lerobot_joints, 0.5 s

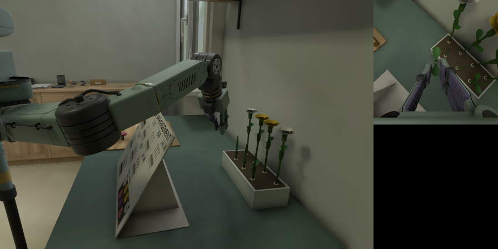R joints 50 97 -76 91 -80 74 -4, 847 45 204, 35 36 -86, 72 -70 0, 18. Torso joints 612. Base. Camera 565 -708 465, 20 93 -31, 98 -21 2
{"j1.pos": 50.3, "j2.pos": 97.4, "j3.pos": -75.8, "j4.pos": 90.7, "j5.pos": -80.2, "j6.pos": 73.8, "j7.pos": -3.6, "grip.pos": 15, "t1.pos": 611.6, "forward.pos": 0.0, "left.pos": 0.0, "turn_left.pos": 0.0}

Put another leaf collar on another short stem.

{"j1.pos": 51.2, "j2.pos": 97.2, "j3.pos": -75.7, "j4.pos": 90.1, "j5.pos": -80.0, "j6.pos": 74.2, "j7.pos": -5.1, "grip.pos": 14, "t1.pos": 611.6, "forward.pos": 0.0, "left.pos": 0.2, "turn_left.pos": 0.0}
